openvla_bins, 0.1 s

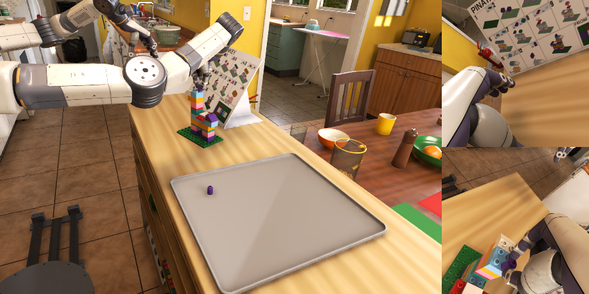R -72 -215 970, -6 86 50, -69 -40 61, 3, tips 15 34 124, 16 60 125, 7 45 63, -10 43 56, -22 42 51. L -302 -348 1075, -4 87 50, -69 33 -64, 96, tips 15 12 123, 21 -106 124, 4 -106 125, -13 -107 122, -28 -104 102. Camera 495, 4 -87 -50

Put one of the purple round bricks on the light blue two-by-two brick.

128 128 128 128 128 128 7 128 126 128 128 130 128 128 128 128 128 128 128 128 128 128 128 128 128 128 128 128 255 128 128 128 128 128 128 128 128 128 128 128 128 128 128 128
